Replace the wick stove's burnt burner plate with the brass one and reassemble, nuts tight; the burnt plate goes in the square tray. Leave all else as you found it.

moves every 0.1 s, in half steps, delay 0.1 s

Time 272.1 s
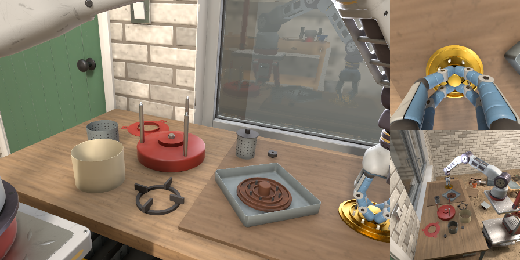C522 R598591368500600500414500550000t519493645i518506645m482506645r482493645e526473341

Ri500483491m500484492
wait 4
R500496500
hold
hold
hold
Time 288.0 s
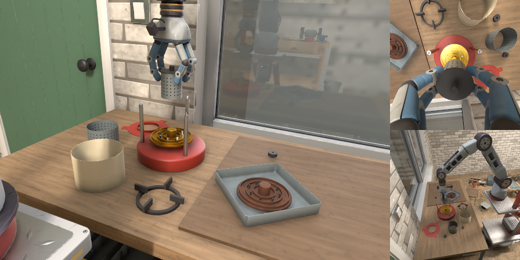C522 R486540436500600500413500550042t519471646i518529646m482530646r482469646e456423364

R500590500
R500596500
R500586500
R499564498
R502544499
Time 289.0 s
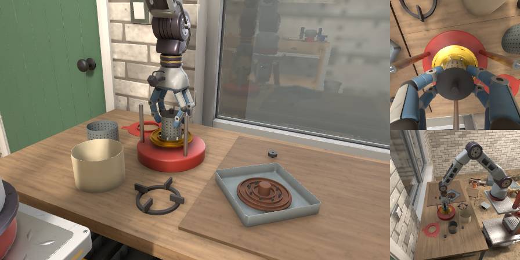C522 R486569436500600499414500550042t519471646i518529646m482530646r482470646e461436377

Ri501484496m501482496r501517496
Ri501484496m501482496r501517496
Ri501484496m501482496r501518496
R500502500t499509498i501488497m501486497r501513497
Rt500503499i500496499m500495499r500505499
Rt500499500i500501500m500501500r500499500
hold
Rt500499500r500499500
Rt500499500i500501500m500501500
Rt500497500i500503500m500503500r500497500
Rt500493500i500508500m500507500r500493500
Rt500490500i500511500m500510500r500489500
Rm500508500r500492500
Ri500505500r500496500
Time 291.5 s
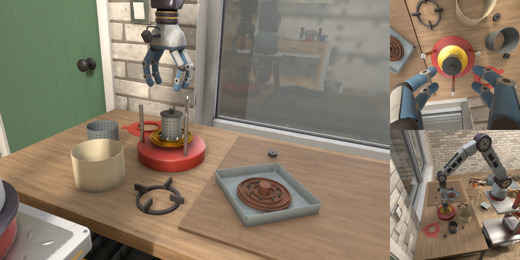C522 R482541437501600500414500551069t518457646i518542646m482542647r482458646e455424366

R380494523t500489500i500511500m500511500r500489500
R374500522t500489500i500512500m500512500r500488500
R372510524t500490500i500511500m500511500r500489500
R377524523501498502500i500507500
R397558519
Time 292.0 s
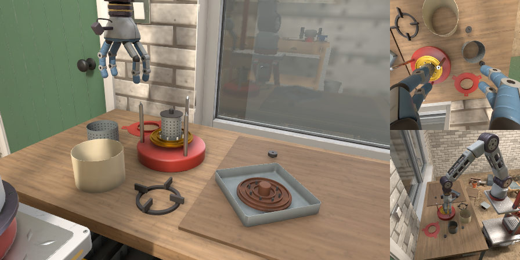C522 R450541443501600500414501550100t518442646i518558647m482558647r482442647e441422367

R422588515
R448608512
R465606508
R483586504
R493558501
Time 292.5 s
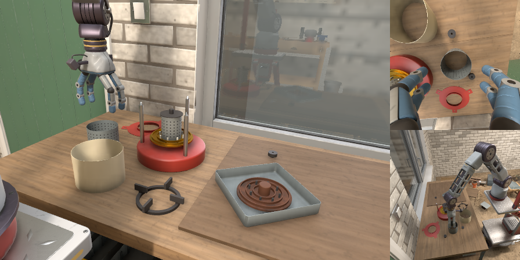C522 R433565446501600499413501550103t518440646i518560647m482560647r482440647e433432379

R500528500
hold
hold
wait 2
R502512499
R500528497
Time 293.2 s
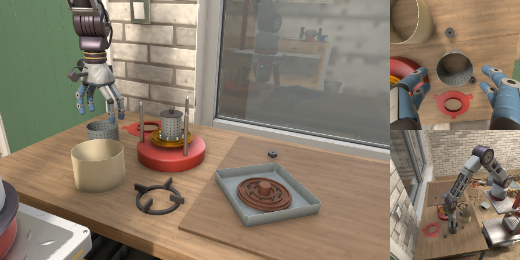C522 R433570446500600500413500550103t518440646i518560647m482560647r482440647e432436383

R499542498
R500546500
R500542500
R500532500
R500516500
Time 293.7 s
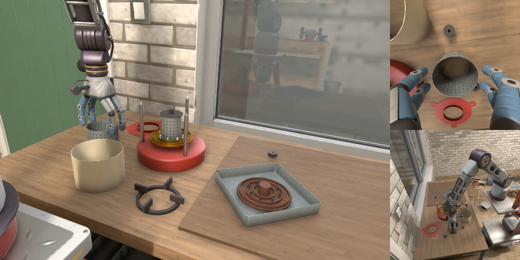C522 R433580446500600500413500550103t518440646i518560647m482560647r482440647e432442388

hold
hold
Rt500506500i500496500m500497500r500504500
Rt500508500i500495500m500496500r500505500
Ri500495500r500505500
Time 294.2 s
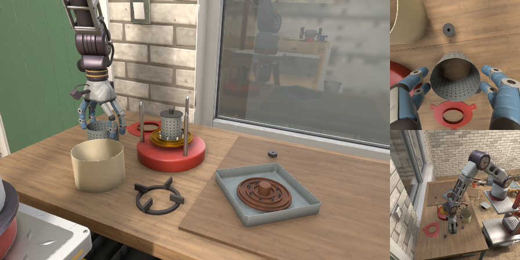C522 R433582446500600500413500550099t518443646i518558646m482559647r482442647e432443389

Rt500502500i500495500m500496500r500505500
Ri500495500m500496500r500505500
Ri500495500m500496500r500505500
Rt500502500i500495500m500496500r500505500
Rt500503500i500495500m500496500r500505500
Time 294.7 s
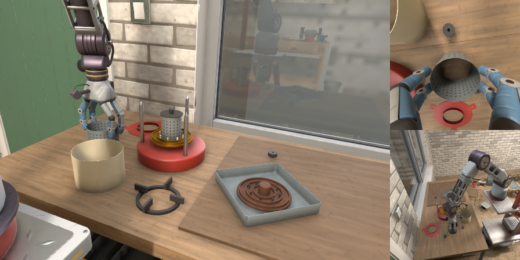C522 R433582446500600500413500550088t518447647i518551646m482553647r482449646e432443389

Rt500504500i500499500m500496500r500505500
Rt500503500m500495500r500501500
Rt500501500m500501500
Rt500504500i500490500m500492500r500509500
Rt500510500i500481499m500484499r500518499
Rt500515499i500475498m500476498r500524498
Rm500478498
Rt500514500i500478499m500479499
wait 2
R500486500
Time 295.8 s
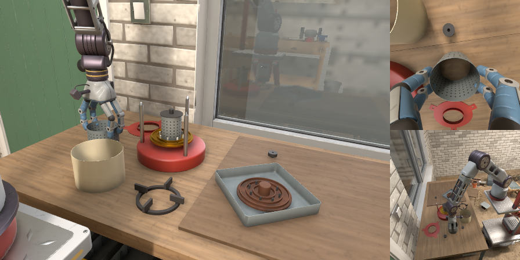C522 R433582446500600500413500550081t518451647i518548646m482548647r482452646e432443389

R500468500
R503442500
R509422498
R519402495
R529392494
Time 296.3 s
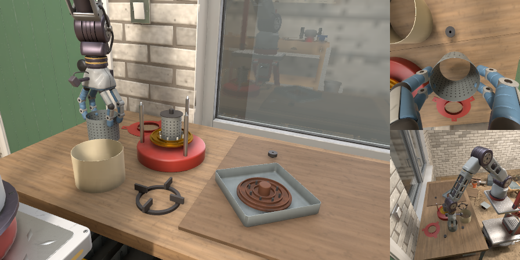C522 R434571446500600500413500550081t518451647i518548647m482548647r482452646e433436383

R536388494
R541388493
R549394491
R561406489
R584440486
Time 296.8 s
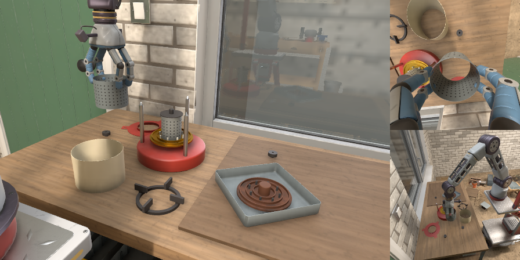C522 R444542444500600501413500550081t518451647i518548647m482548647r482452646e437422368

R603472481
R614492479
R614496479
R609500481
R594502483
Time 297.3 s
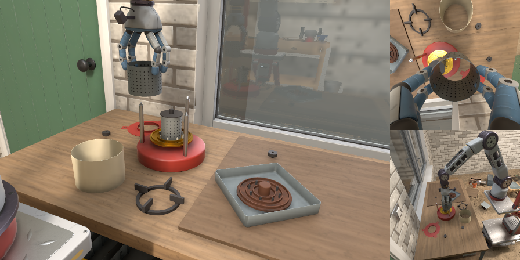C522 R470533439500600500413500550081t518451647i518548647m482548647r482452646e448420362

R565504488499502498500
R539506494
R516504497
R506502498
hold
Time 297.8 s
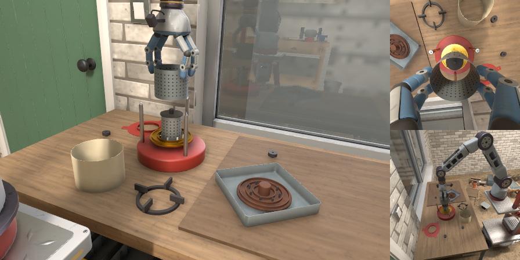C522 R486534436500600500414500550081t518451647i518548647m482548647r482452646e455421362

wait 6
R500500500
hold
hold
R500518500
R501540502498500501500
R501570502
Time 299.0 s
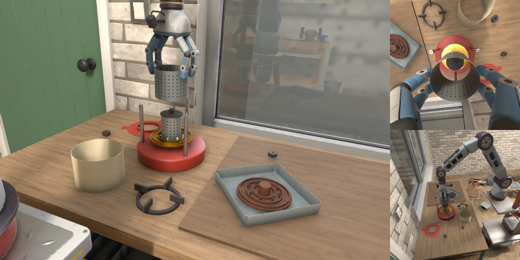C522 R486536436500600500414500550081t518451647i518548647m482548647r482452646e455422363

R501588502
R500594500
R499584498
R500562500
R500542500
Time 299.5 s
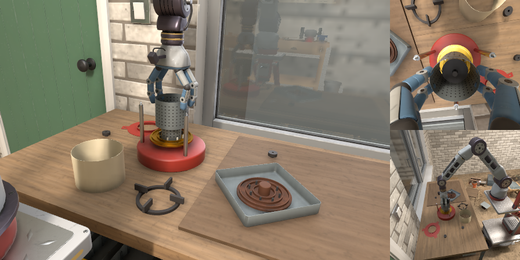C522 R486557437500600499414500550081t518451647i518548647m482548647r482452646e459431372

R500530500
R500526500
hold
R499504498
hold
